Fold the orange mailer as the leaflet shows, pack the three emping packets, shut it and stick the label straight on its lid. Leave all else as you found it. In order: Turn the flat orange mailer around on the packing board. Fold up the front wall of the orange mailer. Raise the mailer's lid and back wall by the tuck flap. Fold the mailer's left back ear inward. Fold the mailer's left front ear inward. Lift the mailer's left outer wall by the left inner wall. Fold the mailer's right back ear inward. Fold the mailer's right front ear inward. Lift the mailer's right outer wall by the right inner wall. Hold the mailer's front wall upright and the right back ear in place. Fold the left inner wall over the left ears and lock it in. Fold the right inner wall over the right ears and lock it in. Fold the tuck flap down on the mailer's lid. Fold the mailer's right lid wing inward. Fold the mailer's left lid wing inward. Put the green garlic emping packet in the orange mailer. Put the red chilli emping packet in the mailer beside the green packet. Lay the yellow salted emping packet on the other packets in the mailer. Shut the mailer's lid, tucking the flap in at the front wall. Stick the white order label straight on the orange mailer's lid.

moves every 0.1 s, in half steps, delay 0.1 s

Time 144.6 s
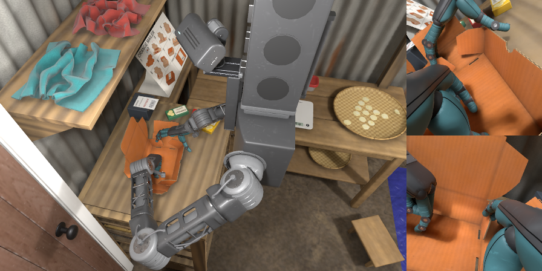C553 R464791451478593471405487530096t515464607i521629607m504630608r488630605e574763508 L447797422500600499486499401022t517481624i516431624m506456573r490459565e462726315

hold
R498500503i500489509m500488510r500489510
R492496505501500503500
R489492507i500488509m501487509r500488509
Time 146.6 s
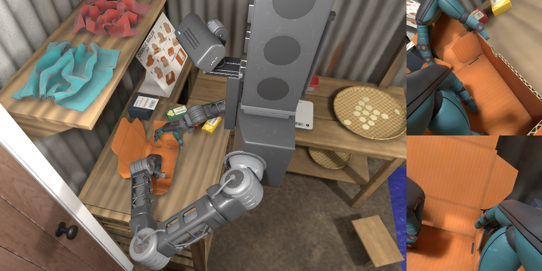C553 R458787454477593471406486530096t514482618i521604624m503607625r488603622e568764509 L447797422500600499486499401022t517481624i516431624m506456573r490459565e462726315

Rt501503502i500496502m501495501r500496500
Rt501505502i499496502m501494501r499495500
Rt501505502
Ri499497501r500498500
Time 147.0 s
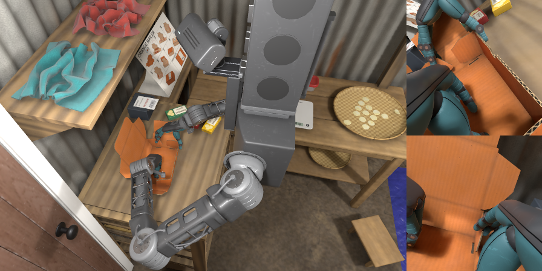C553 R458787454478593471405486530096t515486621i521601626m503602626r487598622e568764509 L447797422500600499486499401022t517481624i516431624m506456573r490459565e462726315

Rt500503501
Rt500504502i500497501m501497500
Rt500502501i500499500m501498500
Rt500501500r500499500
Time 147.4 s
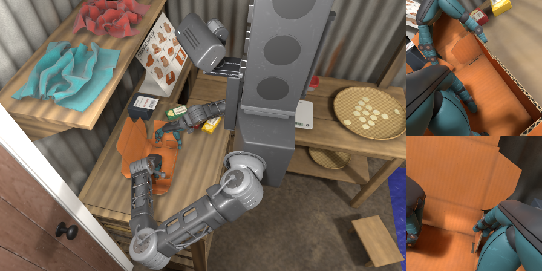C553 R458787454478593471405487530096t515487621i522599627m504601626r488598622e568764509 L447797422500600499486499401022t517481624i516431624m506456573r490459565e462726315

Rt501500500i499502500
R502502501499498497500t500510502i499498500m500496500r500499500
R501502503499498495500t500511503i499497501
R501504503498500492500t500512503i499495501m501494500r500499500
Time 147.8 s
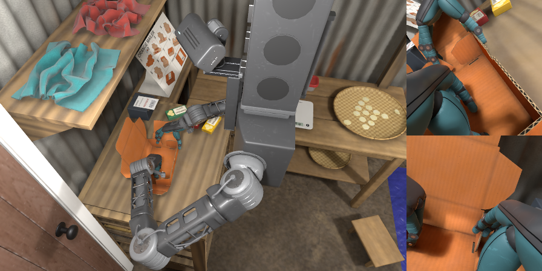C553 R458788454480593470405488529090t515492623i521595627m503599625r488597621e567763510 L447797422500600499486499401022t517481624i516431624m506456573r490459565e462726315

R502504504498500492500t500514504i500491500m501488500r500495500
R505504503498500492500t500519504i500489498r500491500
R506504501498500492500t500518503i500492498m501491499
R503504502499500495500t499514502r500495500
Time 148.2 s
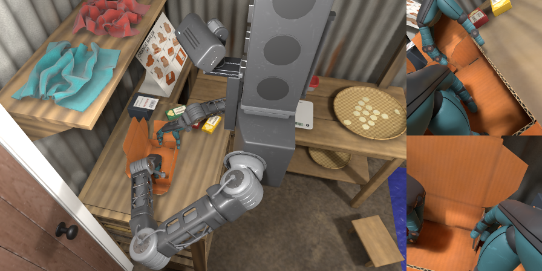C553 R459788454485594469404495529071t516500626i522583626m504589625r488589621e566763510 L447797422500600499486499401022t517481624i515431624m506456573r490459565e462726315

R502504504499500497500t499507501i499501500r500497500
Rt499502501i499503500m500499501
Rt499500500i499504500m500500501
Rt499499500i500505500
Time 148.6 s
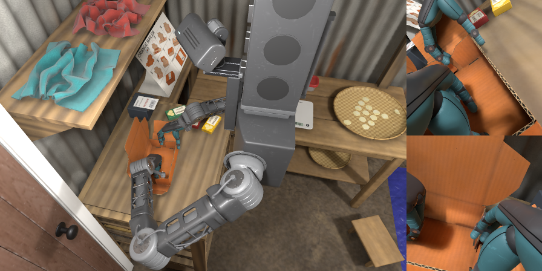C553 R460788454486594468404496529073t516497626i521584626m503588625r488586621e566763511 L447797422500600499486499401022t517481624i515431624m506456573r490459565e462726315

Rt499500500m501501500
Rt499499500i500505500
Rt499499499i499504499m501501500
R502504501
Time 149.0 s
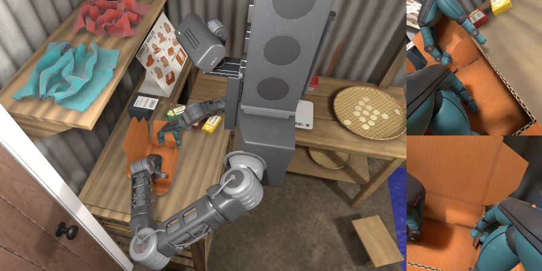C553 R460788454486594469404495529078t516495625i522587626m504589625r488586621e566763511 L447797422500600499486499401022t517481624i515431624m506456573r490459565e462726315

R502504501499500497500
Ri499502500m500499500r500498500
hold
Ri499502500m501499500
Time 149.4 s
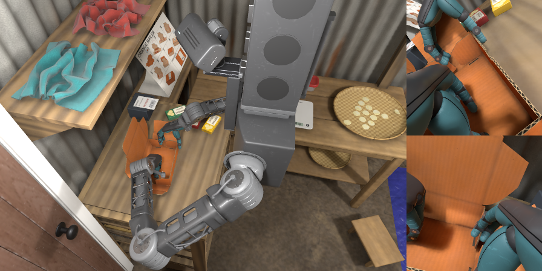C553 R460788454486594468404496529079t515494624i522587626m503589625r488584621e566763511 L447797422500600499486499401022t517481624i515431624m506456573r490459565e462726315

hold
R502506501
R500508500
R499510502
R499510502
R501510503
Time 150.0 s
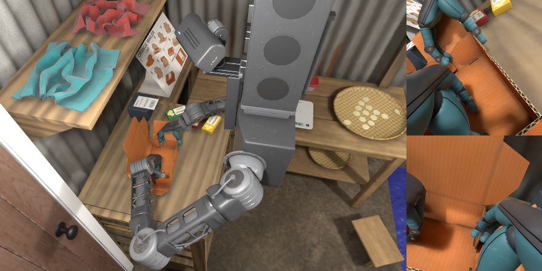C553 R459788454486594468404496529078t515494624i522586626m503588625r488584621e566763510 L447797422500600499486499401022t517481624i515431624m506456573r490459565e462726315

hold
hold
R499512502
R499514502
R499516502
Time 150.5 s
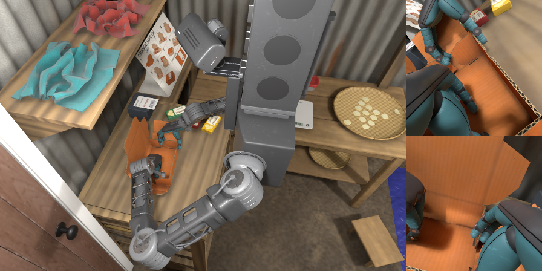C553 R459789454486594468404495529078t515494624i522585626m503587625r488584621e566763510 L447797422500600499486499401022t517481624i515431624m506456573r490459565e462726315

R499516502
hold
hold
hold
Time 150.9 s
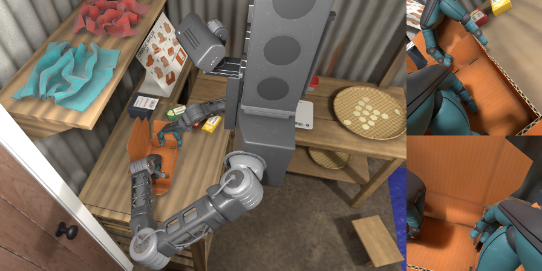C553 R459790454486594469404495529077t515494624i523584626m503587625r488584621e566763510 L447797422500600499486499401022t517481624i515431624m506456573r490459565e462726315

R499514502
R499516502
hold
hold
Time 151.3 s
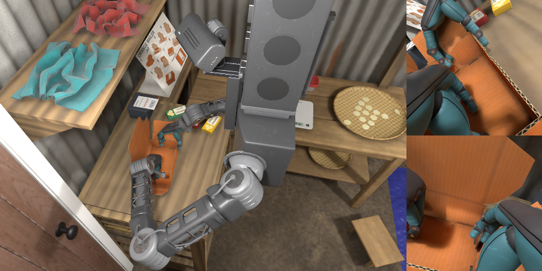C553 R459791454486594469404495529078t515493624i523584626m503588625r488584621e566763510 L447797422500600499486499401022t517481624i515431624m506456573r490459565e462726315

hold
L508502495t498493500i500501501m500500499
L506474494t499490499i501505500m500500497r500500497e497482489
R499510502 L500432496503502499500
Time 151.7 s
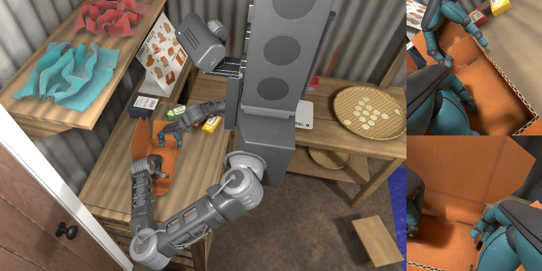C553 R460791454486594469404496529079t515494624i523586626m503590625r488584621e566764510 L449796422500600499486499401015t516475624i516432625m506456572r490459564e462725314

L493402489505502499500t499504500i499495500m500500502r500500502
L491404460511500497500t499507501m500500502
L493428442513500498500m500500502
L496464460m500500502
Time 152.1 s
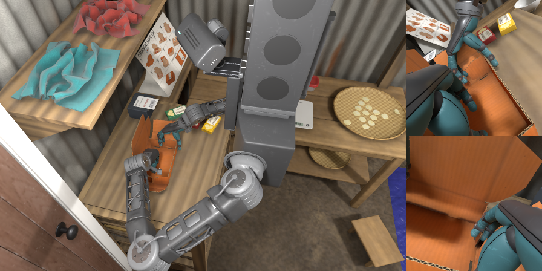C553 R459791454486594468404496529080t515494624i522587626m503591625r488584621e566764510 L447777415501600506486506401021t515478624i515428625m506457572r490460566e465717304

L499492490
hold
hold
R500500500500500500500 L500500500
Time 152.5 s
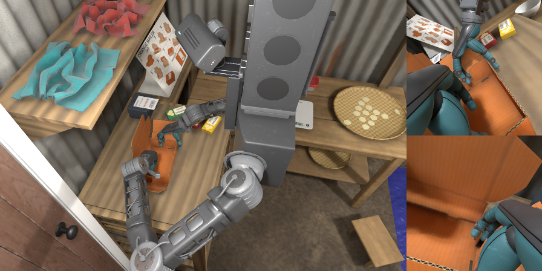C553 R459791454487594469404496529080t515494624i522587626m503591625r488584621e566764510 L447776414501600507485507401022t515479624i515427625m506457574r490459566e466717302

hold
hold
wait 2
R498504499 L500496493
R498506499498500496500 L497490482503500499500
